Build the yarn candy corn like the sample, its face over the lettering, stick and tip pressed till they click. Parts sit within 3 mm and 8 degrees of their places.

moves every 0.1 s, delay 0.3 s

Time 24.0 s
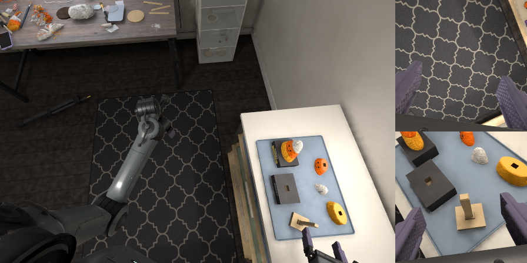C570 R608689218533566567590500456094e620580144 L465702327507600505581497441094e436652241

hold
hold
hold
hold
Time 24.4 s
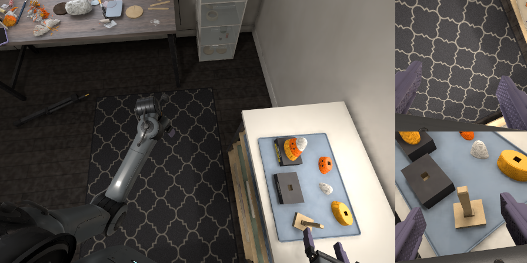C568 R609685226531566568591500458094e623579151 L463699332507600505582497443094e435652245

R502511504500500500460 L500500500
R505521509500500500460
R507529514500500500460
R509534516
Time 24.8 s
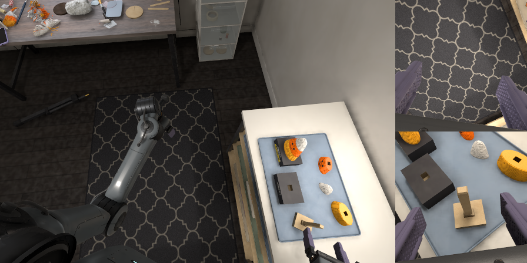C568 R609686226531566568591500458094e623579151 L464699332507600505582497443094e435652245

R509533516500500500466
R507528513e499522521
R506523511
R505519510
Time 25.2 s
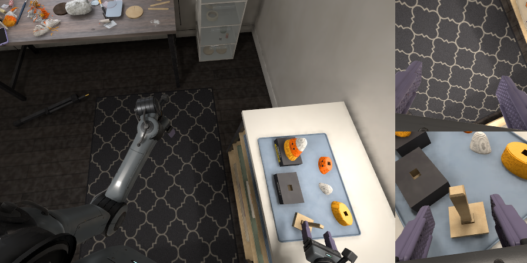C568 R613700232531566568591500458064e623589159 L464699332507600505582497443094e435652245

R504517507
R503514506
R501508504
hold
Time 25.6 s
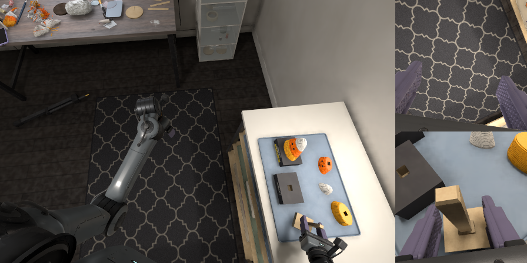C568 R615710237531566568591500458052e623597166 L464699332507600505582497443094e435652245

R500500499
R500500499500500500460
R500500500500500500460
R500500500500500500460
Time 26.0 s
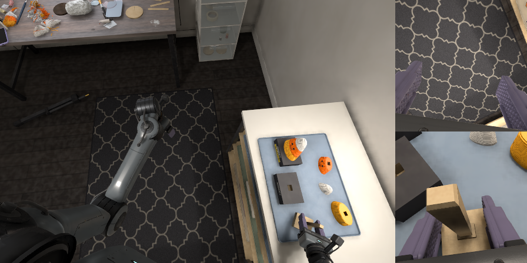C568 R616713238531566568591500458052e622600169 L464699332507600505582497443094e435652245

hold
hold
R500500500500500500460
R500500500500500500472
hold
